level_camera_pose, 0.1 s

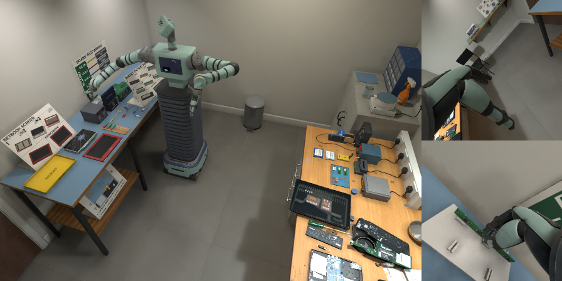R -1113 1380 1979, 0 100 0, -95 0 30, 0, tips 13 33 104, 21 45 105, 5 45 104. L -127 1069 1377, 0 100 0, 30 0 95, 81, tips 13 10 103, 18 -89 104, 3 -89 105. Base. Camera 1413, -1 70 72, 100 2 0
R222845745500600500405500530000t500500500i500500500m500500500 L468767594500600500530500595081t500500500i500500500m500500500 B500500500

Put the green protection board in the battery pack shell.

R222842745t501506498i499496499m500499499
